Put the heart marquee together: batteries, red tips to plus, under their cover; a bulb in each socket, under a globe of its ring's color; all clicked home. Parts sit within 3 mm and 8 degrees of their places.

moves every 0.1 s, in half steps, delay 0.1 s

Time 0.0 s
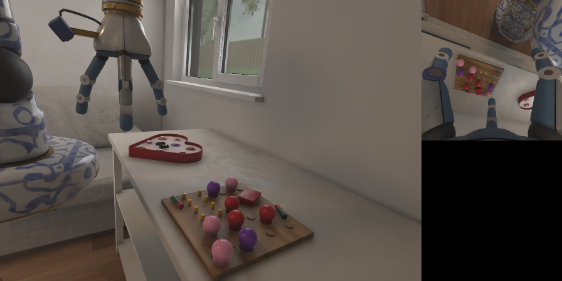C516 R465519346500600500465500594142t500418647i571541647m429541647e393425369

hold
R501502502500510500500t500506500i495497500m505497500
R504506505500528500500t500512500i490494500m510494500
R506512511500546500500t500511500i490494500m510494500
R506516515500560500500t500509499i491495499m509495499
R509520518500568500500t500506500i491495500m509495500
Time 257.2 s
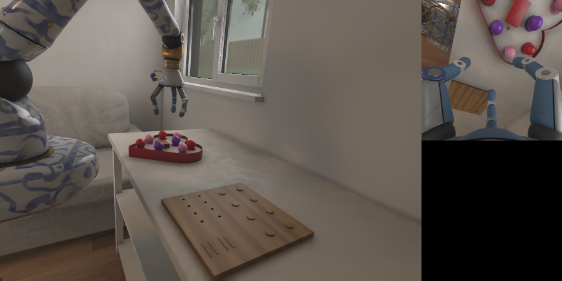C516 R468536459500600500589500545085t500450647i543525647m456525646e440442389

hold
hold
hold
R500500500
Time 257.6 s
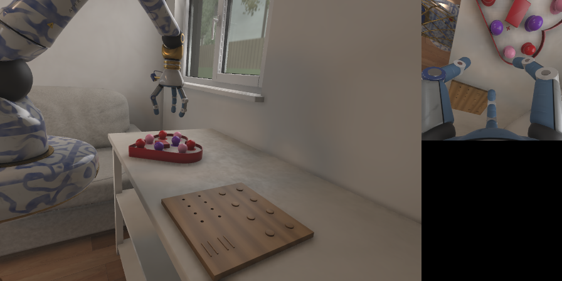C516 R468536459500600500589500545085t500450647i543525647m456525646e440442389

done
